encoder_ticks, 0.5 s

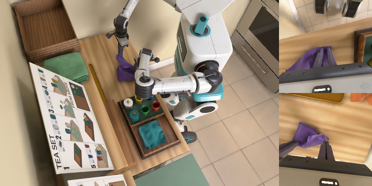R joints 101 41 -107 104 92 -76 42, 469 -174 88, 7 2 -100, 34 -94 1, 2. L joints 94 9 -112 110 -104 67 121, 367 -27 17, 16 -7 -98, -26 96 -11, 17. Torso joints 281. Base. Camera 437 776 1230, -5 -49 -87, -100 7 3
3192,2509,828,3231,3100,1189,2530,2,3121,2147,774,3300,862,2806,3423,17,281,0,0,2048

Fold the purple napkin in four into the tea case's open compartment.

3192,2509,828,3231,3100,1189,2529,0,3118,2120,780,3267,887,2822,3413,28,281,0,0,2048
